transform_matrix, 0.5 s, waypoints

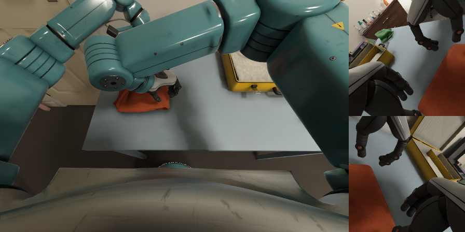R 425 36 67, 0 0 -100, 56 -83 0, 30, tips 15 24 124, 21 69 125, 4 69 125. L 568 54 68, -1 -1 -100, 30 96 -1, 30, tips 15 -24 125, 21 -69 125, 4 -69 125. Base. Head 1 66. Camera 194 1 410, 41 0 -91, 1 -100 0
right matrix: 0.826 0.564 -0.001 0.425 0.564 -0.826 0.000 0.036 -0.001 -0.001 -1.000 0.067; gripper: 0.030; thumb: 0.015 0.024 0.124; index: 0.021 0.069 0.125; middle: 0.004 0.069 0.125
left matrix: -0.955 0.296 -0.005 0.568 0.296 0.955 -0.005 0.054 0.003 -0.007 -1.000 0.068; gripper: 0.030; thumb: 0.015 -0.024 0.125; index: 0.021 -0.069 0.125; middle: 0.004 -0.069 0.125
base: 0.000 0.000 0.000
head: 0.011 1.151

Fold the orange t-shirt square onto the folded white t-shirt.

right matrix: 0.825 0.549 -0.134 0.429 0.565 -0.801 0.197 0.027 0.000 -0.239 -0.971 0.036; thumb: 0.015 0.023 0.124
left matrix: -0.956 0.287 0.067 0.548 0.295 0.929 0.223 0.034 0.002 0.233 -0.973 0.036; gripper: 0.031; thumb: 0.015 -0.024 0.124; middle: 0.004 -0.070 0.126
